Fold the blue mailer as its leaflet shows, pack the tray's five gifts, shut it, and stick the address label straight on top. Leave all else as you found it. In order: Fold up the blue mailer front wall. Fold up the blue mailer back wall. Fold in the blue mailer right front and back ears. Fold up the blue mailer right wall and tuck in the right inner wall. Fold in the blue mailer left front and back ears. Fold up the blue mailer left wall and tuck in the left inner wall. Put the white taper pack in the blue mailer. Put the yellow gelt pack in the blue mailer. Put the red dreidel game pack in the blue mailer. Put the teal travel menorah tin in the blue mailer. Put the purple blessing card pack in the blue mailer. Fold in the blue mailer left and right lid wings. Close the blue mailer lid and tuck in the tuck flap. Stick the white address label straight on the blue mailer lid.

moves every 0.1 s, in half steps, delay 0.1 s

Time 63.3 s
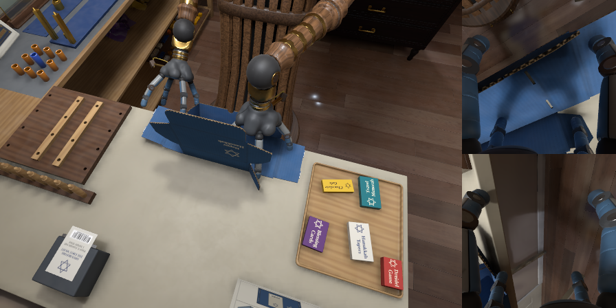C561 R437699412478567429582552524195t500390679i610500679m500610679r392502679e474581534 L517683357500599484600500499196t500610679i610500679m500390679r391500679e585600444

R512472491498500492500r496497499 Li499500500
R519470490498502487500r492496497 Li499500500
R525470488501502482500r488495496
R527470485504500480500r486494495
R527474488507498479500r485494495 Lm506505502
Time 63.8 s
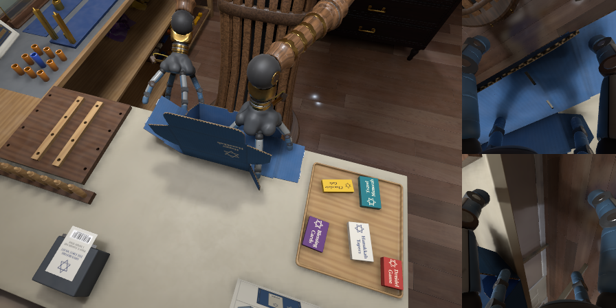C561 R442692411485570430587543524195t500390679i610500679m500610679r397502681e469578539 L517684357500599484600500499196t500610679i609500679m503390679r391500679e586600444

R529474489511496476500r487496495
R528474490513496475500t500501500m500499500r494500498e422496505 Lm505506502
R525472488518494476500t500505502i494500502m500494502r505503502e419498494
R519468485522492476500t500509503i488500504m500487504r514504505e412502486 Lm504506502
R513462480525490479500t500517504i475500506m500476506r525503506 Li500499500
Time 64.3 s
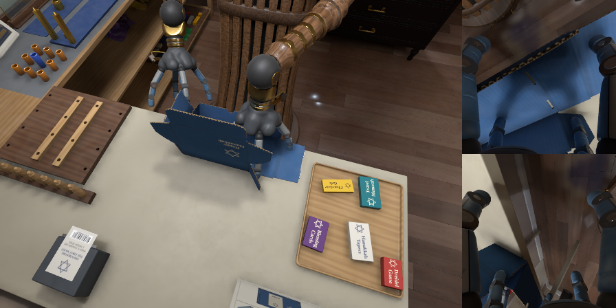C561 R450685409504580440593519531195t500393680i607500680m500607680r393498680e449577541 L517684357500599484600500498196t500611679i609500679m502390679r391500679e586600444

R504458472527490483500t500517503i475500505m500475505r525502504 Lt500493502m504506502
R492454452530488487500t500521502i468500503m500468503r531501502 Li501500500m504506502
R483452431533486490500t500515501i477500500m500476500r522501500 Li501500500m503506502
R481450421534488491500t500514499i480500498m500480498r518501498
R481452421533488493500t500511497i487500496m500487496r511501496
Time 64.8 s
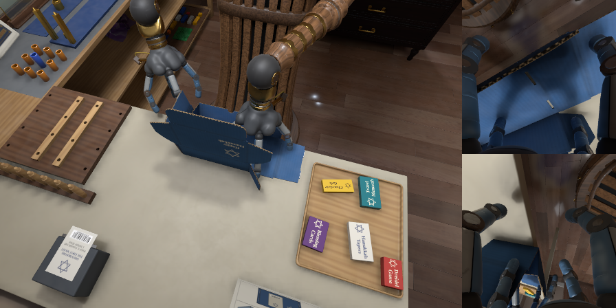C561 R449673398521591465590496542129t500420684i569500685m500568685r433499685e432584527 L517684357500599484600500498196t500611678i610500679m502390679r391500679e586601444

R486454422529490493500t500503495i505500494m500505494r493501493 Lm503507502r499500499
R495458426526492494500t500505496i508500495m500508495 Lt500492503m502507502
R508468440519494494500t500497498i514500497m500515497r480500495 Li499500500
R518478455512496495500t500502500i505500499m500505499r488500497
R527488467506498497500t500495500i507500500m500507500r485500497 Lt500491503
